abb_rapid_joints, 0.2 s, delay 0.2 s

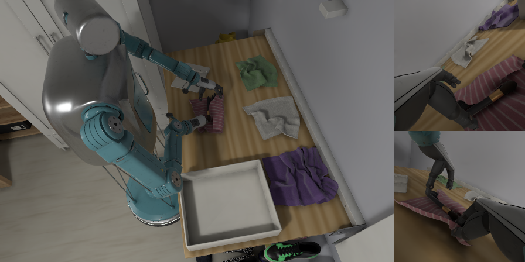R joints 29 21 -87 100 -23 -55 100, 344 47 807, 12 40 -91, 97 13 19, 0, tips 14 38 125, 21 48 125, 5 50 124. L joints 16 39 -47 111 6 -59 52, 425 174 841, 6 -6 -100, -99 11 -7, 89, tips 15 5 125, 21 -99 126, 4 -99 126. Torso joints 391. Base. Camera 305 -713 1915, 1 55 -84, 98 -18 -11
T_ROB_R: MoveAbsJ [29.1,21.4,-86.7,99.7,-23.1,-54.7,100.4], vmax, fine, tool0;
T_ROB_R: g_MoveTo 0.0;
T_ROB_R: Set_thumb [14.2,38.1,125.2];
T_ROB_R: Set_index [21.3,48.3,125.0];
T_ROB_R: Set_middle [5.2,49.8,124.5];
T_ROB_L: MoveAbsJ [16.2,38.5,-46.9,111.0,6.0,-59.0,52.0], vmax, fine, tool0;
T_ROB_L: g_MoveTo 89.4;
T_ROB_L: Set_thumb [14.8,5.3,124.7];
T_ROB_L: Set_index [21.2,-99.3,125.9];
T_ROB_L: Set_middle [3.9,-98.9,125.6];
Set_torso [391.5];
Set_base [0.0,0.0,0.0];

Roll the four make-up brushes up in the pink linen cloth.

T_ROB_R: Set_thumb [17.0,62.0,115.9];
T_ROB_R: Set_index [19.4,34.9,118.5];
T_ROB_R: Set_middle [5.1,43.6,121.3];
T_ROB_L: MoveAbsJ [20.5,35.9,-48.2,104.6,9.3,-58.4,48.1], vmax, fine, tool0;
T_ROB_L: g_MoveTo 95.4;
T_ROB_L: Set_thumb [14.8,12.2,123.4];
T_ROB_L: Set_index [21.2,-105.0,124.5];
T_ROB_L: Set_middle [3.9,-105.9,125.3];
Set_base [0.1,0.1,0.0];
